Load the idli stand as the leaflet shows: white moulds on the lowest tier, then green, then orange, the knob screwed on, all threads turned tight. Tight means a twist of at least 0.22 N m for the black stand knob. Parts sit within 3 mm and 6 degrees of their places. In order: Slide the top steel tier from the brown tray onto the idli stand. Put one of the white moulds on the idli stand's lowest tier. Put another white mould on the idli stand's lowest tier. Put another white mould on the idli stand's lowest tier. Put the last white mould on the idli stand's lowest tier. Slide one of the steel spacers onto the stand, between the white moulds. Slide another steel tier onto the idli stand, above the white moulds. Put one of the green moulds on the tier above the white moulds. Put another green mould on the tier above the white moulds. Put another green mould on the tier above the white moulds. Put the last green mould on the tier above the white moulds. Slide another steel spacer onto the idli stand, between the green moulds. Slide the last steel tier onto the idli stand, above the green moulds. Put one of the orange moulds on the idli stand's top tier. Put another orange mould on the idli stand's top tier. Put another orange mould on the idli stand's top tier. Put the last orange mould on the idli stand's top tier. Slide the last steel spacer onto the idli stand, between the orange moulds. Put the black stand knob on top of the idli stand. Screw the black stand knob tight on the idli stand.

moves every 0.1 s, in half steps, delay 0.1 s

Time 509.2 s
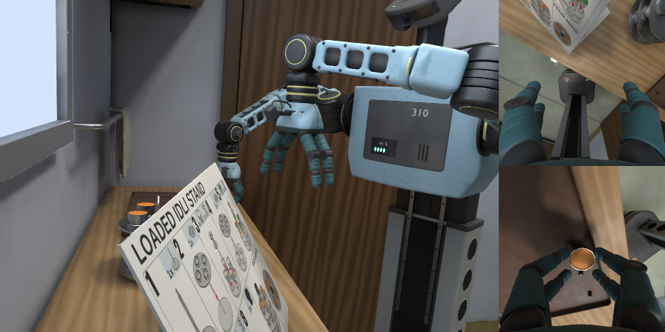C509 R485583562500600500599500490026t518480631i519522631m481521631r481478631e539492603 L522533448500600500433500574112t519566631i519434631m481434631r481566631e585488405

R502522501t500504500i500494500m500495500r500505500
Rt500503499i500496498m500494498r500505498
R503502499t500506497i500491496m500489496r500510496
Rt500508496i500488495m500486494r500513495
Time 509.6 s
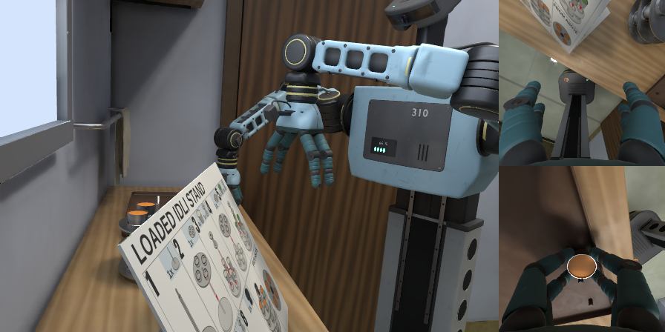C509 R484586562500600500599500490020t518482631i519518631m481519631r481480631e537493603 L522533448500600500433500574112t519566631i519434631m481434631r481566631e585488405

Rt500509497i500487495m500484494r500515495
Rr500515494
hold
R502496501i500488496m500484494r500515494
R502482501
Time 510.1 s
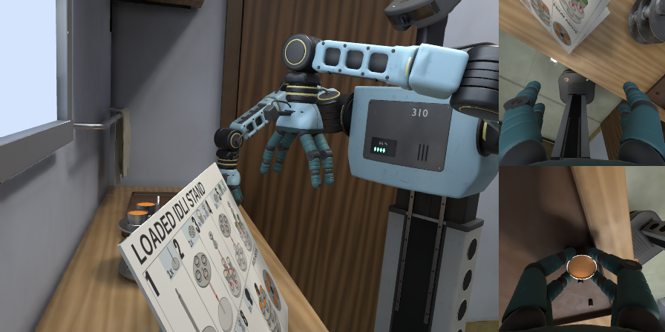C509 R485586562500600500599500490015t519484630i519516630m481518631r481482630e537493602 L522533448500600500433500574112t519566631i519434631m481434631r481566631e585488405

R501468496
R493462472500498500500
R485462442500496500500e465518492
R478462407500492500500e440526485
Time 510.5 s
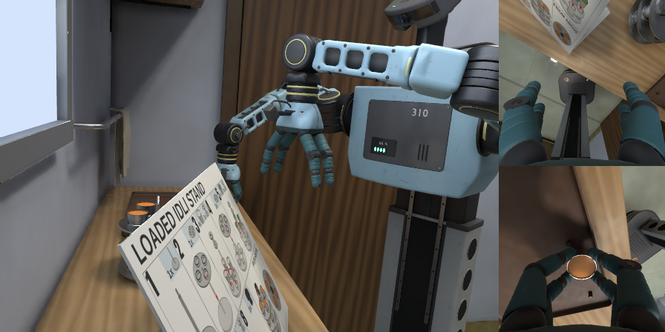C509 R484581559500600500600500490015t519484630i519516630m481518631r481482630e538492603 L522533448500600500433500574112t519566631i519434631m481434631r481566631e585488405

R477460386500492500500e423534477
R483460373500492500500
R490458367500492500500
R496456367500492500500
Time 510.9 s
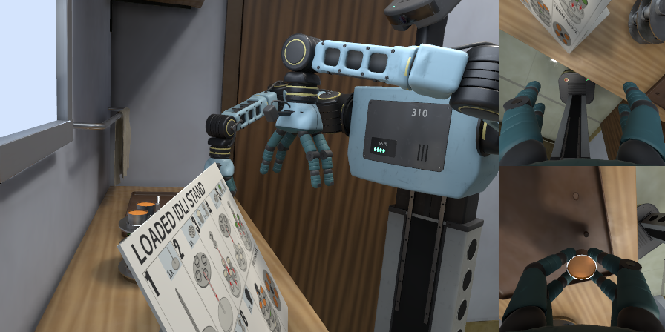C509 R480575539500600500600500495015t519484630i519516630m481518631r481482630e526497599 L522533448500600500433500574112t519566631i519434631m481434631r481566631e585488405

R503456367500492500500
R504456368500492500500
R506456369497492501500
R507454367497492501500
